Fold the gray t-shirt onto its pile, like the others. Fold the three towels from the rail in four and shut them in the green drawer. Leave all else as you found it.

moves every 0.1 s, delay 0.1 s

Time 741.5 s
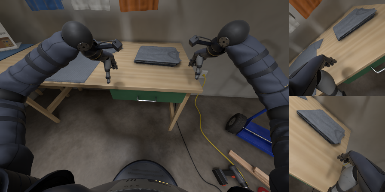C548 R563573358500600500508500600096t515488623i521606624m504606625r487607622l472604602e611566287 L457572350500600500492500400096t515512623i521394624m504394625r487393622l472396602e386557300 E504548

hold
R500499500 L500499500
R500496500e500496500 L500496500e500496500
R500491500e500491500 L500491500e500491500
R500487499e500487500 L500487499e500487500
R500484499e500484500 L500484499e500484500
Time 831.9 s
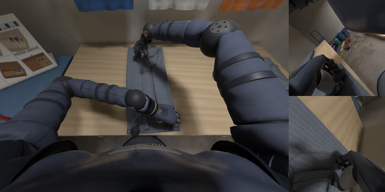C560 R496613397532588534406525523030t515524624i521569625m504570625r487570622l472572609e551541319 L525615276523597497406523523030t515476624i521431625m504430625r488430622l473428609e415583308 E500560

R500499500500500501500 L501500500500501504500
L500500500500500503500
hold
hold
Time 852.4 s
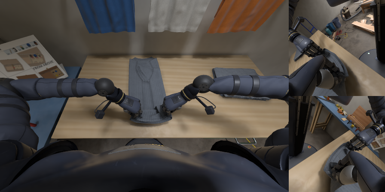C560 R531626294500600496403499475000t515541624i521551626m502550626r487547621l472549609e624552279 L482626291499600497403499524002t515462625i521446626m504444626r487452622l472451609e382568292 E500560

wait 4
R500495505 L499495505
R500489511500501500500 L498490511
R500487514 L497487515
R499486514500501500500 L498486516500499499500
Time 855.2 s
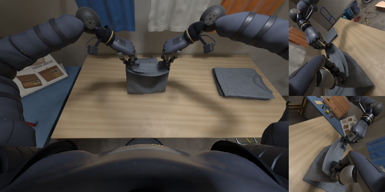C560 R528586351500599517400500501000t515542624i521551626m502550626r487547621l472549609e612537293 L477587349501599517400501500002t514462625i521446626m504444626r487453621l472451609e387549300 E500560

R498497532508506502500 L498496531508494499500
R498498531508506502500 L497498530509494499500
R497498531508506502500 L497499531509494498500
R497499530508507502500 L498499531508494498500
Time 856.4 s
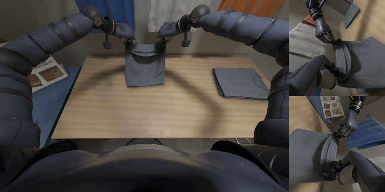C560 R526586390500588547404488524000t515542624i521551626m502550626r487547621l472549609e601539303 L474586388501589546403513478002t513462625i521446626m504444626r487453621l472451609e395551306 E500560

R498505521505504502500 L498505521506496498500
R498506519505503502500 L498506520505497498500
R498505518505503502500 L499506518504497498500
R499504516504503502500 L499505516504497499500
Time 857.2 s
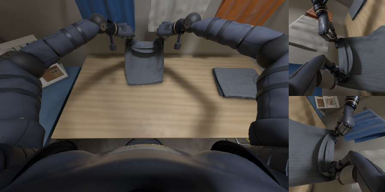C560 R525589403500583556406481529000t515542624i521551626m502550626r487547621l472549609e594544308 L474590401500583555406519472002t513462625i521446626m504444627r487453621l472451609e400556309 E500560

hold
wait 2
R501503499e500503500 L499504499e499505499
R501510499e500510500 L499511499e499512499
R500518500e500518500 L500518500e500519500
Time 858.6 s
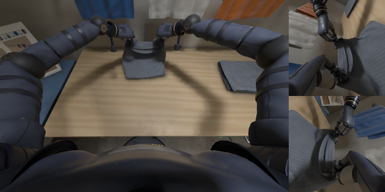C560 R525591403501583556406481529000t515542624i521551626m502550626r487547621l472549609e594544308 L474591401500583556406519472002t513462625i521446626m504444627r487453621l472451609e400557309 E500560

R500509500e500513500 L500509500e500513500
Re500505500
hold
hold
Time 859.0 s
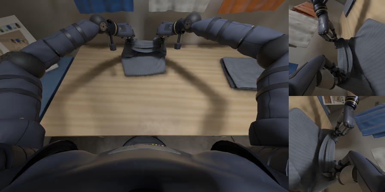C560 R525589403501583556406481529000t515542624i521551626m502550626r487547621l472549609e594544307 L474589401500583556406519472002t513462625i521446626m504444627r487453621l472451609e400556309 E500560

hold
hold
hold
R499502505501500501500 L499501505501499499500
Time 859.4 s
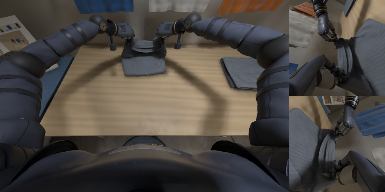C560 R525589403501583556406481529000t515542624i521551626m502550626r487547621l472549609e594544307 L474590401500583556406519472002t513462625i521446626m504444627r487453621l472451609e400556309 E500560

R499503511502501501500 L499503511503498498500
R498506514503502501500 L499505515504498498500
R498507516504502502500 L499506516504498499500
R498508517504502502500 L498507516504497498500
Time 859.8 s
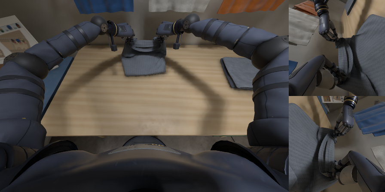C560 R524590407500581558407479530000t515542624i521551626m502550626r487547621l472549609e592546309 L473591405501581558407522471002t513462624i521446626m504443627r487453621l472451609e401558309 E500560

R498509517504502502500 L498508516505497498500
R498510517505502502500 L498509517505497498500
R498511518505503502500 L498511518505497498500
R499513518505503502500 L499513518505498498500
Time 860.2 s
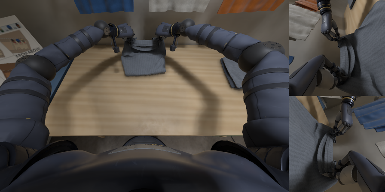C560 R523594415499577563409474531000t515542624i521551626m502550626r487547621l472549609e587552311 L473594413500577563409526469002t513462624i521447626m504443627r487453621l472451609e405562311 E500560

R498514517504502502500 L499514517504498498500
R499516516504502502500 L499516516504498498500
R499516515504502502500 L499516515504498498500
R499517513504502501500 L499517513504498499500
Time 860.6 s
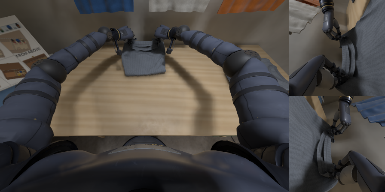C560 R523600423499574568411469532000t515542624i521551626m502550626r487547621l472549609e580561313 L472600420501573568411531468002t513461624i521447626m504443627r487453621l472451609e411567312 E500560

R499517511503502501500 L499516512503498499500
R499516510502502502500 L499516510502498498500
R499514509502502502500 L499515508502498498500
R499513507 L499514507
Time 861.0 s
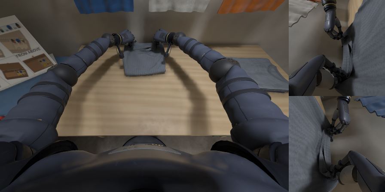C560 R522607428500571571412466534000t515542624i521551626m502550626r487547621l472549609e572569314 L472607426501571571412535466002t512461624i521447626m504443627r487453621l472451609e418573313 E500560

R500512505501501501500 L500511506501499499500
R500508503 L500507503
L500502501501499500500
hold
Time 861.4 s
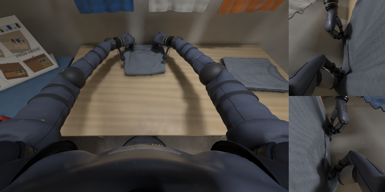C560 R522613430499570571413464534000t515542624i521551626m502550626r487547621l472549609e565573314 L472612428501570572413537466002t512461624i521447626m504443627r487453621l472451609e424577313 E500560

hold
hold
hold
E500493
E500473
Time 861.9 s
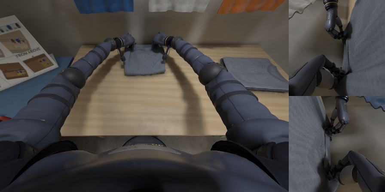C560 R522612430500570572413464534000t515542624i521551626m502550626r487547621l472549609e565573314 L472612428500569572414537465002t512461624i521447626m504443627r487453621l472451609e423577313 E500560

E500451
E500442
E500455
hold
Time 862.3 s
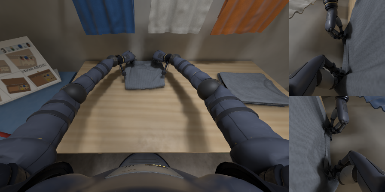C551 R522616428499570572413464534000t515542624i521551626m502550626r487547621l472549609e565576312 L471615426500569572414537465002t512461624i521447626m504443627r487453621l472451609e423580310 E500551

hold
hold
hold
hold
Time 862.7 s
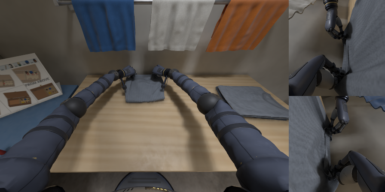C546 R522617427499570572413464534000t515542624i521551626m502550626r487547621l472549609e565578311 L471617425500569572414537465002t512461624i521447626m504443627r487453621l472451609e423582309 E500546

hold
R500492497 L500492498499501501500
R500484494499500499500 L500485496498501501500e488485502
R501479491498499498500 L500480494498501501500
R501479489498498498500 L501479492498502501500
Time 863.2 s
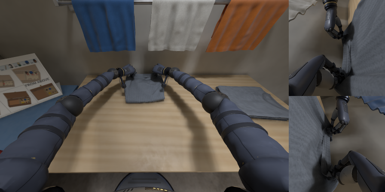C546 R522613425500570571413465534000t515542624i521551626m502550626r487547621l472549609e569576311 L471613423500570571413535465002t512461624i521447626m504443627r487453621l472451609e421579309 E500546

R501479489498498499500 L501478492497502502500
R501478488497499499500 L501478491497502502500
R501476487497499498500 L501477490497502502500
R501475485497498498500 L500476488497502502500
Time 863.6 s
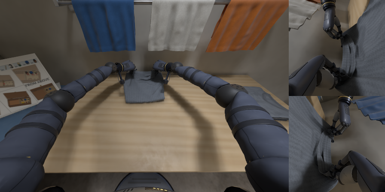C546 R522604420500573569411469534000t515542624i521551626m502550626r487547621l472549609e578566310 L472604420500573568411531467002t513461624i521447626m504443627r487453621l472451609e415572310 E500546

R501475483497498498500 L500474486497502502500
R502475483496498498500 L501474485497503502500e487479499
R502474482496497498500 L502473483496503502500e487479497
R501473480496497498500 L502473480496503502500
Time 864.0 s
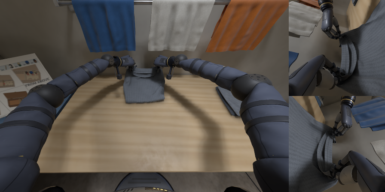C546 R523593413501576565409473532000t515542624i521551626m502550626r487547621l472549609e586554309 L472593414500576565409527469002t513461624i521447626m504443627r487453621l472451609e409564309 E500546

R501473478496497498500 L502473478496503502500
R502473477496497498500 L501473476496503502500
R502475475496497498500 L502475475496503502500
R501476474496497498500 L502477474496503502500
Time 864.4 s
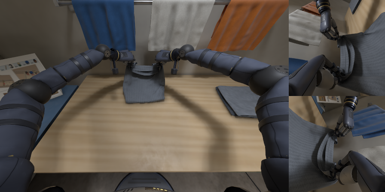C546 R524582403500579561407478529000t515542624i521551626m502550626r487547621l472549609e592544305 L473581403501580561407523471002t513462624i521447626m504443627r487453621l472451609e403557307 E500546

R502478473496497498500 L502478473496503502500
R502479472495497498500 L502478472495503502500e490483494
R502480471495497498500 L502479471495503502500e490482493
R502480469495497498500 L503481469495503502500
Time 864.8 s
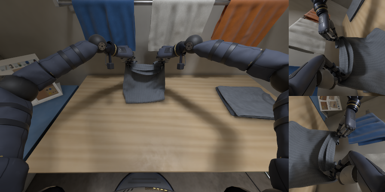C546 R524573391500583556405482527000t515542624i521551626m502550626r487547621l472549609e598537300 L473573391501583555405518474002t513462624i521447626m504443627r487453621l472451609e397551304 E500546

R503483468495497498500 L503483468495503502500
R502484469495497498500 L502484469495503502500
R502489469495497498500 L502489469495503502500
R502493469495497498500 L502493469495503502500
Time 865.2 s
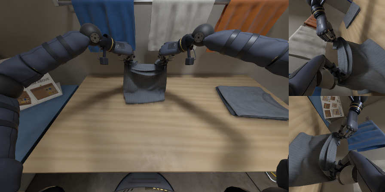C546 R525565377500587550404487524000t515542624i521551626m502550626r487547621l472549609e604532294 L474565377500587550403513478002t513462625i521447626m504443627r487453621l472451609e393545301 E500546

R502497470496497499500 L503497470495502501500
R502499471496498499500 L503499471496502501500
R503500472496498499500 L502500472497502501500e491495492
R502501473497498499500 L502500473496502501500e491495492
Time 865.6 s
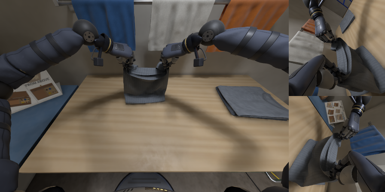C546 R526564364500589545403490521000t514542623i521551626m502550626r487547621l472549609e609530289 L476564364500590545403510480002t513462625i521447626m504443627r487453621l472451609e389543298 E500546

R502502474497498499500 L502501474496502501500e494496494
R502502475496498499500 L502503475497502501500
R502503476 L502503476497502501500
R501503477497499500500 L502503477497502501500
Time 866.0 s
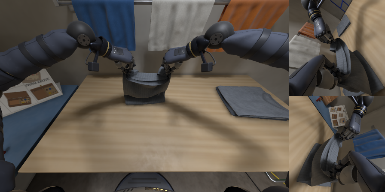C546 R527565352500591541402492518000t514542623i521551626m502550626r487547621l472549609e613530284 L476565353500591540402508482002t513462625i521447626m504443627r487453621l472451609e386542294 E500546

R501504479497498499500 L502504478
R501505482e505497492 L501504482498501500500
R501503489499499500500e504498494 L501503489
hold
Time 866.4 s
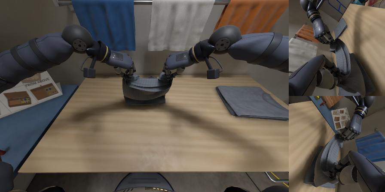C546 R528567344500592538402493517000t514542623i521551626m502550626r487547621l472549609e617530280 L477567344501593537402507484002t513462625i521447626m504443627r487453621l472451609e383542292 E500546

hold
hold
hold
hold
hold
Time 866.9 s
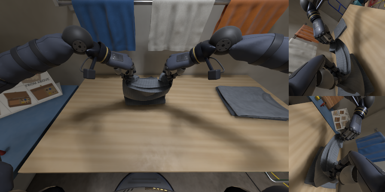C546 R528567343500593538402493516000t514542623i521551626m502550626r487547621l472549609e617530279 L477567344501593537402507484002t513462625i521447626m504443627r487453621l472451609e383542292 E500546

hold
hold
hold
hold
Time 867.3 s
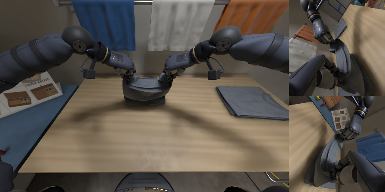C546 R528567343500593538402493516000t514542623i521551626m502550626r487547621l472549609e617530279 L477567344501593537402507484002t513462625i521447626m504443627r487453621l472451609e383542292 E500546

R500500506 L499500506
R499501513501501500500 L499501514501499500500
R499502518502502500500 L499502518502499500500
R499503519 L499503519502499500500
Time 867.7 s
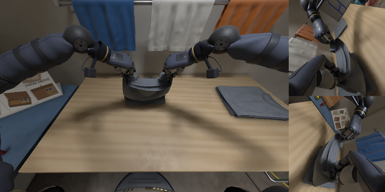C546 R527567346500592538402493517000t514542623i521551626m502550626r487547621l472549609e616530281 L477567347500593538402507484002t513462625i521447626m504443627r487453621l472451609e384543293 E500546

R499503519502501501500 L498503519502499500500
R499502520503501501500 L498503519503499500500
R499504521503501501500 L499504520503498499500e503501503
R498505522503501501500 L499505522503498499500
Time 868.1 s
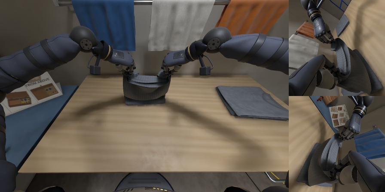C546 R527569355500591541402492519000t514542623i521551626m502550626r487547621l472549609e613531284 L476568355500591541402508482002t513462625i521447626m504443627r487453621l472451609e386544295 E500546

R499506523503502501500 L498506523503498500500
R499507523503502500500 L498507523503499500500
R498507524503502500500 L498508523503499499500
R498508524503502501500 L498508523503498499500
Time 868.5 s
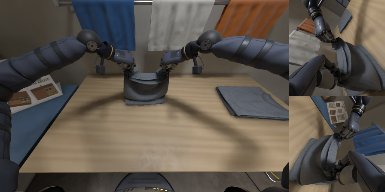C546 R527571365500589545403490520000t514542623i521551626m502550626r487547621l472549609e610532289 L475571365500590544402509480002t513462625i521447626m504443627r487453621l472451609e388546297 E500546

R498509524503502501500 L498509524503497499500
R499511524503502501500 L498510524503497499500
R499512524503503502500 L498513524504498499500
R498514524504503502500 L498515525504498498500e505507504
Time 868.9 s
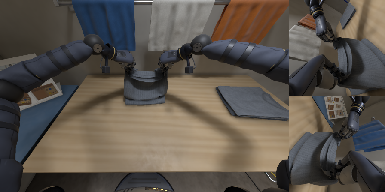C546 R526575376501588548403488523000t514542623i521551626m502550626r487547621l472549609e606535294 L475575376499588548403512477002t513462625i521447626m504443627r487453621l472451609e391549300 E500546

R498517524504502502500 L498517524503497498500
R498518524504502502500 L498518523503497499500
R499519523503503501500 L498520522504498499500
R498519521503503501500 L498519522504498498500
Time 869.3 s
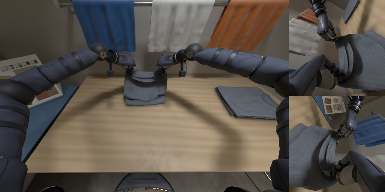C546 R525584387500585552405484526000t514542623i521551626m502550626r487547621l472549609e602541299 L474583387500586552405515474002t513462625i521447626m504443627r487453621l472451609e395554303 E500546

R498520519503503502500 L498519520503497498500
R498520518504502502500 L499519518503497498500
R499520517504502501500 L498520516503497499500
R499521516503502501500 L498522515503498499500
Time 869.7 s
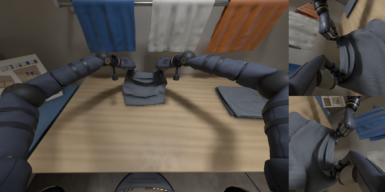C546 R524592396500583556406481529000t514542623i521551626m502550626r487547621l472549609e597547303 L473592396500583556406519471002t513462624i521447626m504443627r487453621l472451609e398560304 E500546

R499522514503503502500 L499522514503498498500
R499522513503503502500 L499522513503498498500
R500522511503502501500 L499521511503498499500
R499521509503501501500 L499521510503498499500e505508502
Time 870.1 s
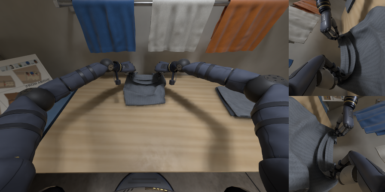C546 R524602402501581559408477532000t514542623i521551626m502550626r487547621l472549609e593553305 L473602402500581559408523469002t513461624i521447626m504443627r487453621l472451609e402566306 E500546

R500520508502502502500e493512503 L499521508503498499500e505509502
R500519507502502502500 L499519507502498499500
R499518506502501501500 L500518505502499499500
R500519504502501501500 L499518504502499499500
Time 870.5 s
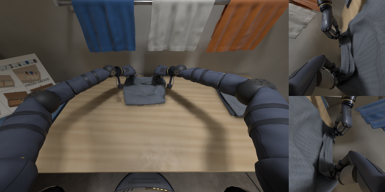C546 R524610406500579562409474533000t514542623i521551626m502550626r487547621l472549609e590558307 L472610406500579562409525467002t513461624i521447626m504443627r487453621l472451609e404569306 E500546

R500517503502502501500 L500516504502499499500
R500515503 L500515502502499499500
R500508502 L500509501
R500503500501500500500
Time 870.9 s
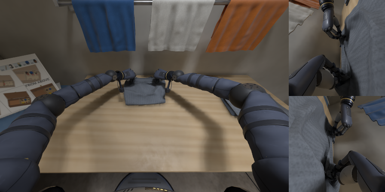C546 R524617408500577564410473534000t514542623i521551626m502550626r487547621l472549609e588563307 L472617408500577564410528467002t513461624i521447626m504443627r487453621l472451609e406574306 E500546

hold
hold
hold
hold
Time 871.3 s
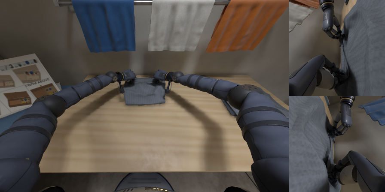C546 R524618408500577564410472534000t514542623i521551626m502550626r487547621l472549609e588564307 L472618408500577564410528467002t513461624i521447626m504443627r487453621l472451609e406575306 E500546

R500500500500498498500 L500500500500502502500
R500500500500495496500 L500500500500505504500
R499500501501493495500 L501500500501507506500
R499500501501492494500 L501501501501507507500
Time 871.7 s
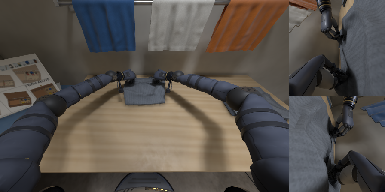C546 R524618408500577564407476529000t514542623i521551626m502550626r487547621l472549609e587566307 L472618408500576564407524471002t513461624i521447626m504443627r487453621l472451609e407574306 E500546

R498500500501492493500 L502501501501508507500
R498500501501492492500 L502501500501509507500
R498500501501492493500 L501501500501508507500
R499501501501492493500 L500501501501507507500
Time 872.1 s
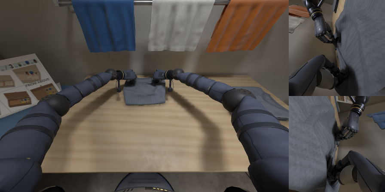C546 R523618409500575566403486517000t514542623i521551626m502550626r487547621l472549609e585569307 L473618409500575566402514484002t513461624i521447626m504443627r487453621l472451609e409575307 E500546

R499501501501493494500 L501500501500507506500
R499500500501494495500 L501500500500506505500
hold
R500499500500499499500 L500499500500501501500
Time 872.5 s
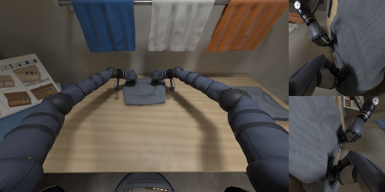C546 R522618409500574567400494507000t514542623i521551626m502550626r487547621l472549609e582570308 L473619409500575566400506493002t514461624i521446626m504443627r487453621l472451609e412575308 E500546

R500500500
hold
hold
R499501504502500500500t505529485 L500501504502500500500t505468484
R499501507503500500500t503520491i499488495m502497497r500505501l499505501 L500501508503500500500t504477490i499512495m501506496r500494501l499495501
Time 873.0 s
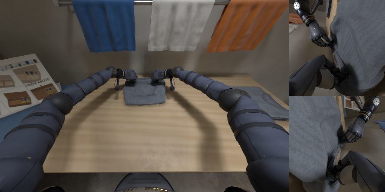C546 R522618409500575567400494507000t514542623i521551626m502550626r487547621l472549609e582570308 L473618409500575566400506493001t514461624i521446626m504444627r487453621l472451609e412575308 E500546

R499501509502501501500t502497499i500508501m501510500r499514501l498517502 L500501509503499499500t502500498i500492500m500493498r500487501l498487502
R499500509502502502500t501480501i499521500m501518500r499523502l500525501 L500501509502498498500t501518501i500483500m500482500r499478501l500476501
R498500508502502502500t500475501i498520500m501522500r500523501l501522499 L500500508502497497500t501522501i499483500m500485499r500478500l501480500
R497499508503502503500t500477501i499516499r501513499l502512498 L501499508502497498500t500521501i499484499m500487500
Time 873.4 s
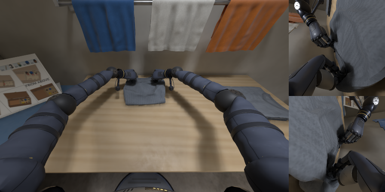C546 R522619413500572569401492508004t516540623i522558627m503558625r486560622l470564611e579572309 L473619413500572569401508492009t515463623i521440626m504437625r487441622l470438611e416576309 E500546

R498499508503502503500t500490500i500508499r501507498l501505499 L500499508502498498500t500508499i500492499m500496499r501492499l501493499
R499500508502503502500t500498500i500503499 L500499508503498497500i500497499
R499499507502503502500 L500499507502497497500t500499500
R499498506502502503500 L500499506501497498500
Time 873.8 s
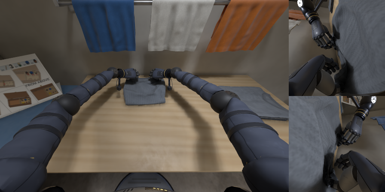C546 R521618416500570571401488511041t515518624i521574625m504574625r487574621l472576610e576574310 L473618416500570572401512489041t515481624i521425625m504425625r488425622l472424610e418578309 E500546

R500498506501502503500 L500498505501498498500
R499498505501503503500 L500498505502498497500
R499498505501503503500 L500498505502497497500
R499498505501503502500 L500498505501497497500
